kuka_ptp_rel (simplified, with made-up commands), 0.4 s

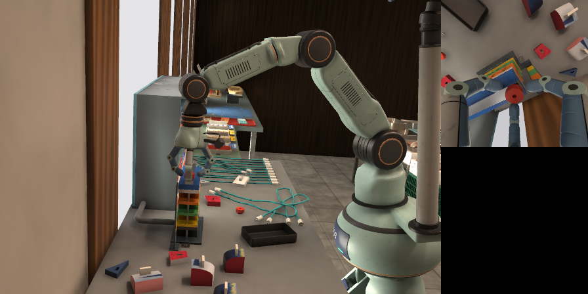R joints -14 28 79 -2 64 -16, 533 130 196, 0 1 -100, 86 50 0, 44, tips 0 -30 132, 26 15 132, -26 15 133. Torso joints 245. Base. Camera 468 1254 577, -1 -97 -25, -100 0 7

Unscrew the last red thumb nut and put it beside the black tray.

PTP_REL {A1 -0.05, A2 0.27, A3 -0.42, A4 -0.12, A5 0.48, A6 51.18}
GRIP(44.7)
